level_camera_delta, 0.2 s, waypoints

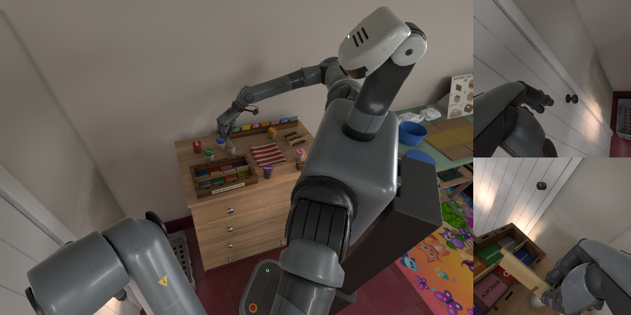R -34 742 867, -5 100 -4, -89 -6 -46, 0, tips 17 39 123, 24 54 125, 6 53 124, -13 35 64. L -245 463 141, 0 100 0, 89 0 -45, 96, tips 17 13 122, 29 -106 123, 6 -107 125, -18 -107 121. Base. Camera 920, 2 72 70, 100 -2 0

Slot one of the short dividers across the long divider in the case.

R443517417500500501500t505525489i499486494m500491494r500500500 L500500498500500500500 B501500500
